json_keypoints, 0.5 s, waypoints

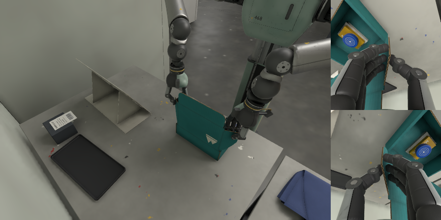R 609 -144 996, 12 11 -99, -69 72 0, 0, tips 0 -10 145, 23 3 146, 0 6 147, -23 9 146. L 604 139 996, 12 -13 -98, 69 72 -1, 0, tips 0 11 144, 23 -4 145, 0 -5 146, -23 -7 146. Base. Camera 1100 263 1583, -50 -49 -71, -68 73 -3
{"right": {"points": [594.3, -158.0, 1114.0, 615.9, -151.6, 995.8, 602.1, -137.1, 995.7], "thumb": [0.0, -10.5, 144.7], "index": [23.0, 3.4, 145.8], "middle": [0.0, 5.7, 146.8], "ring": [-23.0, 8.8, 146.2]}, "left": {"points": [589.1, 154.9, 1114.0, 610.8, 146.4, 995.9, 597.0, 131.9, 996.1], "thumb": [0.0, 11.4, 144.1], "index": [23.0, -3.7, 145.4], "middle": [0.0, -5.2, 146.1], "ring": [-23.0, -6.8, 146.2]}, "base": [0.0, 0.0, 0.000]}

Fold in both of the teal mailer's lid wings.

{"right": {"points": [564.5, -137.9, 1108.9, 593.9, -133.5, 992.2, 588.8, -114.2, 993.4], "thumb": [0.0, -0.1, 139.6], "index": [23.0, 1.1, 144.9], "middle": [0.0, -1.4, 144.0], "ring": [-23.0, 3.4, 144.1]}, "left": {"points": [559.3, 135.5, 1110.6, 589.5, 128.7, 994.2, 584.3, 109.4, 995.7], "thumb": [0.0, 2.5, 140.1], "index": [23.0, -1.9, 144.5], "middle": [0.0, 0.0, 144.1], "ring": [-23.0, -0.2, 143.3]}, "base": [0.0, -0.2, 0.000]}
